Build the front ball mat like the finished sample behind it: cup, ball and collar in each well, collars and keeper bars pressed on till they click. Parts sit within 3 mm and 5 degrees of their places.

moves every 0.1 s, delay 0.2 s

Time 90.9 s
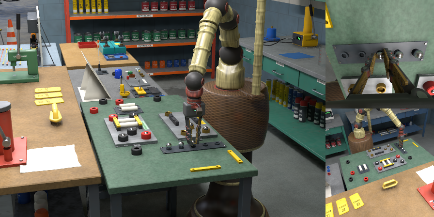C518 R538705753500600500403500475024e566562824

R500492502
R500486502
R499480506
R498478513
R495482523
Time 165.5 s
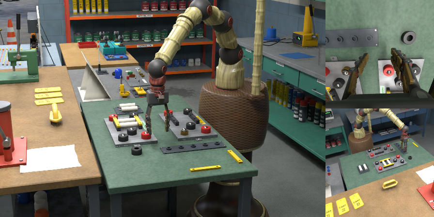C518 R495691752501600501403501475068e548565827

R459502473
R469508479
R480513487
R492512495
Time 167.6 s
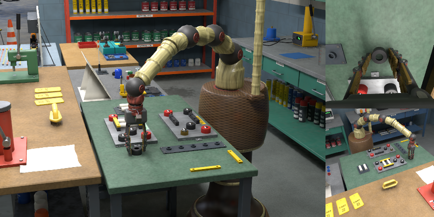C518 R473708737500600500403500475054e533595814

hold
hold
hold
R501497502500500500490
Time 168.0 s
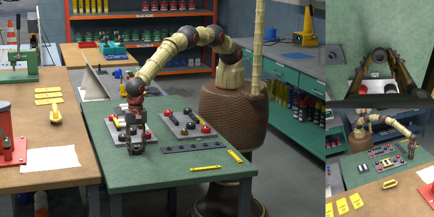C518 R473708736500600500403500475046e533596814

hold
hold
hold
R501498501
hold
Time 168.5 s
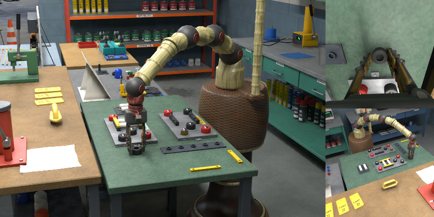C518 R473708737500600500403500475046e533596814

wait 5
R502497502
hold
R501498502
hold
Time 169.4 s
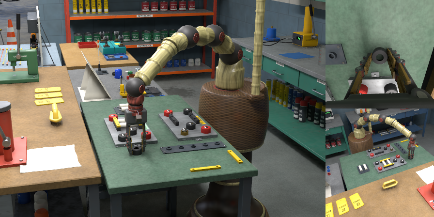C518 R474708736500600500403500475046e533596814

R501497502
R501489502
R502480502
R504468505
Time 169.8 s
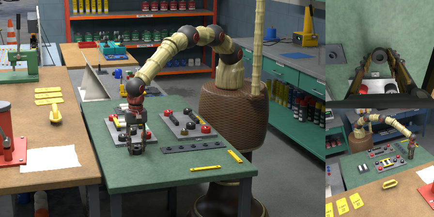C518 R474707737500600500403500475046e533595814

R510463510
R522467520
R533476530
R539485535
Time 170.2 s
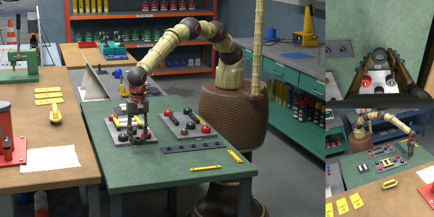C518 R476695739500600500403500475046e535586817

R540492537
R540497537
R540499537
R541499537
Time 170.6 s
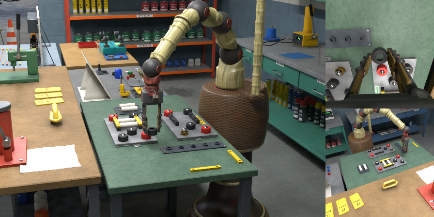C518 R490690752499600500403499475046e545568826

R541498538
R541498538
R540499537
R540501537
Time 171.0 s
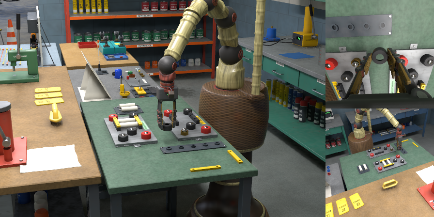C518 R509690769499600500403499475046e555556836

R539503535
R529509527
R517515516
R508515507
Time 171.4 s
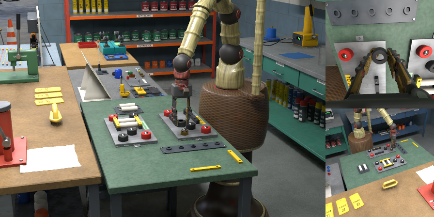C518 R524691782499600500403499475046e564547846

R502510502
R501504501
R501501502
hold
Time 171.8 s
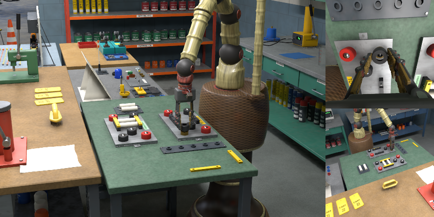C518 R529698786500600501403500475046e565549845

hold
hold
hold
hold
R500498501
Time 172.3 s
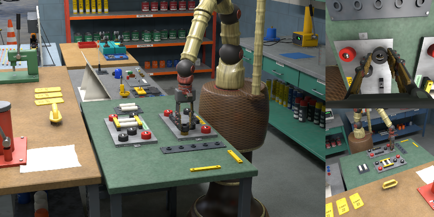C518 R529698786500600500403500475046e565549845

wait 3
R501500501
R501501501
R501503501
R501503501
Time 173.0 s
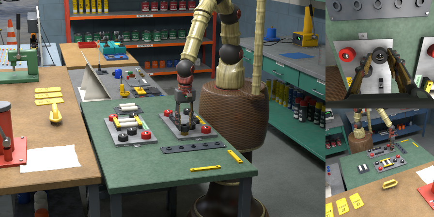C518 R529699786500600500403500475046e564549845

R501504501
R501503501
R501504501
R500503501
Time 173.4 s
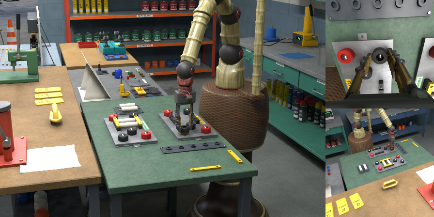C518 R529701786500600500403500475046e564550843

R500503501499500500500
R500503502
R501503502
R501503501
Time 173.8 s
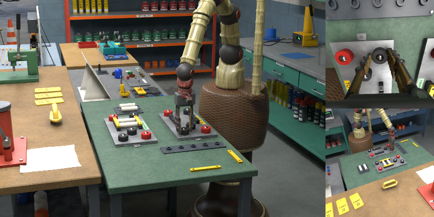C518 R528703786500600500403500475046e563551842

R501505501
R501507501
R501508501
hold
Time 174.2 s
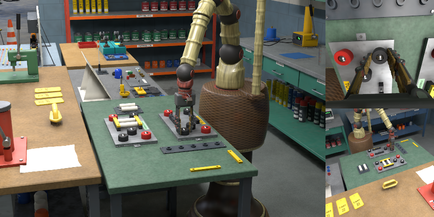C518 R528704786500600500403500475046e563552842

hold
R501503501
R501500501500500500512
hold
hold
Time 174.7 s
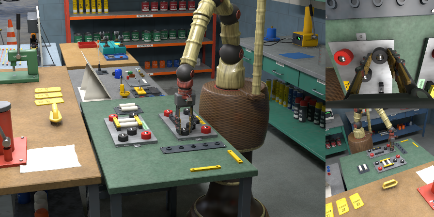C518 R528704787500600500403500475046e563552842

hold
hold
R501498502
hold
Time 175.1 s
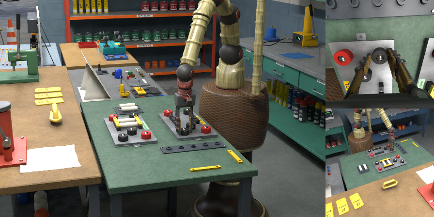C518 R528704786500600500403500475050e563552842

hold
hold
hold
R501489501
